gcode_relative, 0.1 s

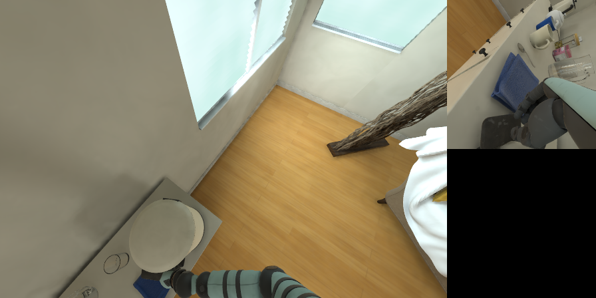R 326 257 906, 38 -26 -89, 27 95 -16, 12, tips 15 33 125, 22 61 125, 5 61 126, -12 61 122, -31 62 109. Base. Camera 236 -51 1839, 25 -36 -90, -82 -57 0

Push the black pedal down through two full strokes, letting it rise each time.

G91 G1 X-18.7 Y6.8 Z11.4 A-0.2 B-0.1 C3.2 S31.5
M100 (thumb) 0.0 -3.9 0.0
M100 (index) 0.3 3.6 0.0
M100 (middle) 0.0 3.3 0.2
M100 (ring) -0.3 3.4 0.4
M100 (little) -1.1 4.4 0.0
